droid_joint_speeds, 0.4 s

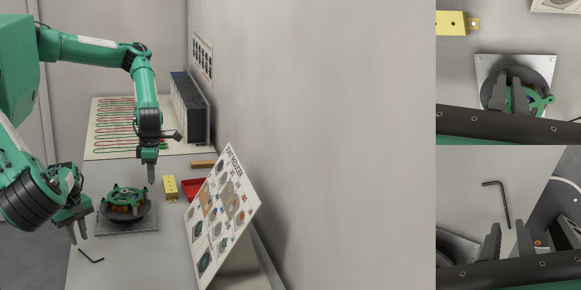R joints 54 47 -112 131 31 -71 151, 292 -158 62, 10 9 -99, -78 -61 -13, 22. L joints 76 29 -107 106 -109 72 80, 488 83 134, -1 0 -100, -3 -100 0, 8. Torso joints 817. Base. Camera 609 -1414 843, 6 93 -37, 100 -6 1

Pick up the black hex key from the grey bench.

[0.00, 0.00, 0.00, 0.00, 0.00, 0.00, 0.00, 0.80, -0.20, -0.22, 0.20, 0.02, -0.15, 0.22, 1.94, 1.00, 0.001, 0.000, 0.000, 0.000]
